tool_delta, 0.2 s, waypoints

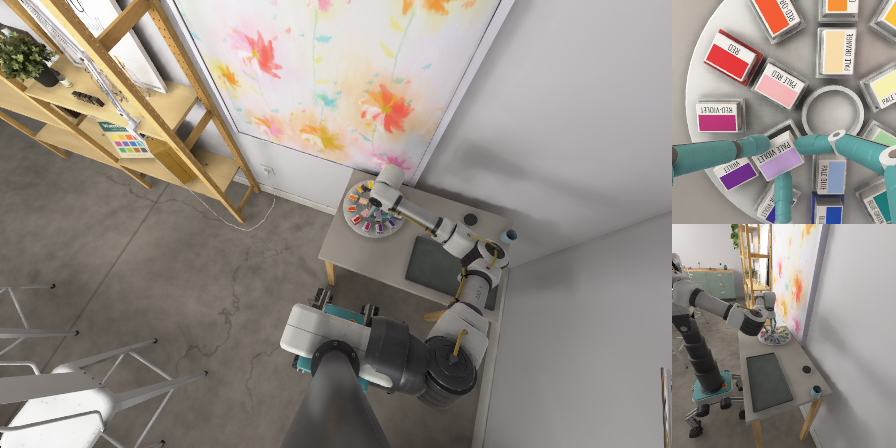R 176 1072 458, 0 100 0, 80 0 59, 25, tips 0 -20 199, 15 8 198, -17 10 199. Base. Camera 1128, 0 93 36, 100 0 0

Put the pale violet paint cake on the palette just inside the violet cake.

R500501510500500501486t500509498i492495497m511491496 B500500500
